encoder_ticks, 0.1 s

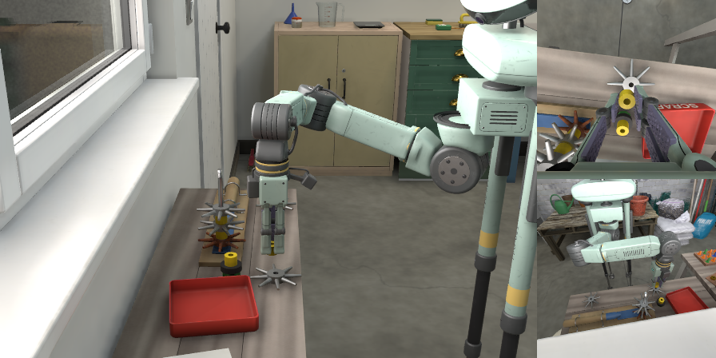R joints 23 104 -78 105 -73 98 -106, 625 248 82, 0 0 -100, -19 98 0, 23. Torso joints 514. Base. Camera 521 1411 644, 9 -93 -35, -100 -9 0
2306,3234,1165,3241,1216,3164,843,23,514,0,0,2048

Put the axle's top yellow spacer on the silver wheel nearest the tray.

2300,3212,1138,3269,1192,3136,867,17,514,0,0,2048
